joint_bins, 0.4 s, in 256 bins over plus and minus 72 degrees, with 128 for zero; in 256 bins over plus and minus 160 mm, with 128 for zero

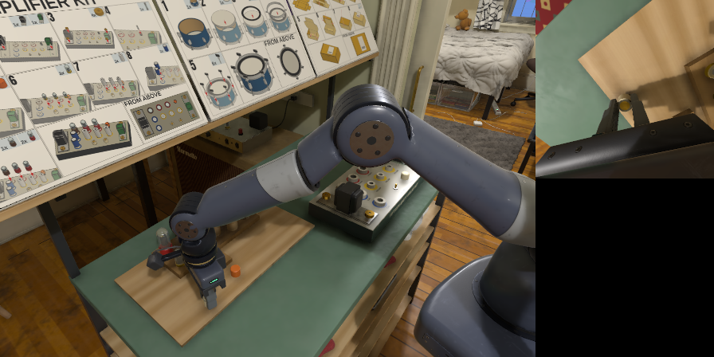R joints -49 67 51 0 62 140, 454 458 36, 0 -1 -100, 100 -1 0, 23. Torso joints 542. Base. Camera -27 611 647, 71 -46 -54, -56 -83 -2

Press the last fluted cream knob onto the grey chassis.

128 126 128 128 130 128 28 128 128 128 128
